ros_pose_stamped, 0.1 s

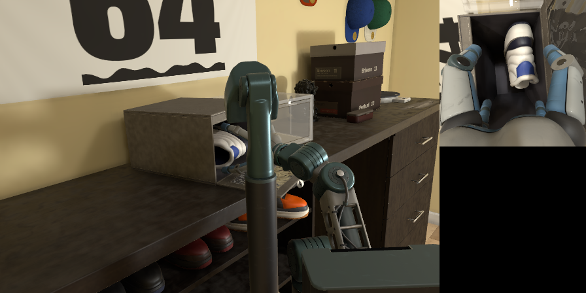R 377 176 1188, 84 53 -6, -44 61 -66, 160, tips 0 -88 157, 88 0 158, 0 93 158, -88 0 158. Camera -573 203 1456, 96 5 -27, 3 -100 -6
pose: {position: {x: 0.3771, y: 0.1756, z: 1.1882}, orientation: {x: -0.436, y: 0.583, z: -0.053, w: 0.683}}
gripper: {position: 0.1604}
thumb: {thumb_x: 0.0000, thumb_y: -0.0883, thumb_z: 0.1574}
index: {index_x: 0.0878, index_y: 0.0000, index_z: 0.1578}
middle: {middle_x: 0.0000, middle_y: 0.0934, middle_z: 0.1577}
ring: {ring_x: -0.0881, ring_y: 0.0000, ring_z: 0.1577}

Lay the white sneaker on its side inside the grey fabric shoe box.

pose: {position: {x: 0.3490, y: 0.1374, z: 1.1911}, orientation: {x: -0.437, y: 0.585, z: -0.053, w: 0.681}}
thumb: {thumb_x: 0.0000, thumb_y: -0.0906, thumb_z: 0.1574}
index: {index_x: 0.0910, index_y: 0.0000, index_z: 0.1577}
middle: {middle_x: 0.0000, middle_y: 0.0913, middle_z: 0.1576}
ring: {ring_x: -0.0912, ring_y: 0.0000, ring_z: 0.1578}
